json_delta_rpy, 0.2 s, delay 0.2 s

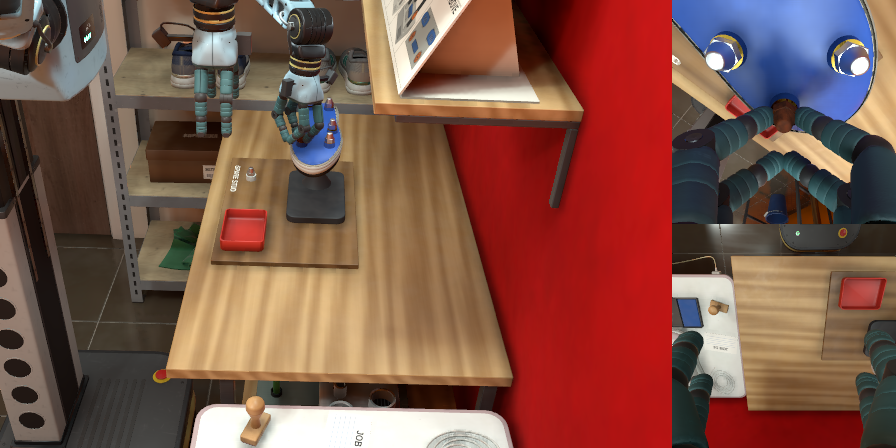R 359 -201 418, 0 0 -100, 0 100 0, 112, tips 19 -66 131, 19 66 131, -19 66 131, -19 -66 131. L 476 59 236, -10 -9 -99, 70 -72 -1, 12, tips 19 14 130, 19 -14 131, -19 -7 128, -19 6 128. Base. Camera 496 -1264 940, 4 82 -57, 100 -2 5

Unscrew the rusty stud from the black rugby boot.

{"left": {"position": {"x": 6.4, "y": 0.2, "z": 0.1}, "rotation": {"roll": 0.1, "pitch": 0.0, "yaw": 23.4}, "grip": 0.00}}
